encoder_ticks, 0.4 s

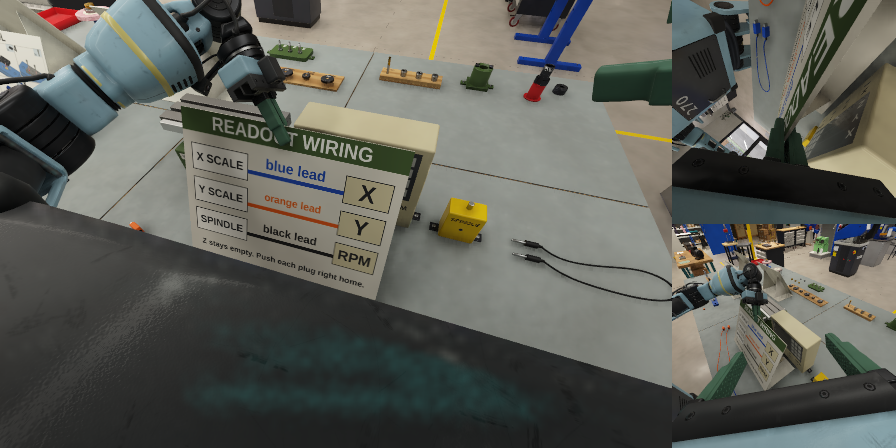R joints 81 48 -25 134 -91 78 17, 354 -125 493, 52 74 -44, 85 -50 16, 110. L joints 83 47 -64 80 -57 102 -39, 443 230 272, -38 -59 -72, 88 2 -48, 3. Torso joints 519. Base. Head 17 54. Camera 80 23 574, 57 18 -80, 30 -95 0
2965,2591,1759,3572,1012,2937,2245,110,2993,2578,1325,2962,1398,3210,1608,3,519,0,0,2048,2247,2657

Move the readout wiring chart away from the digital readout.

2965,2592,1759,3573,1012,2937,2245,110,2997,2540,1329,3065,1409,3142,1729,0,519,0,0,2048,2247,2657
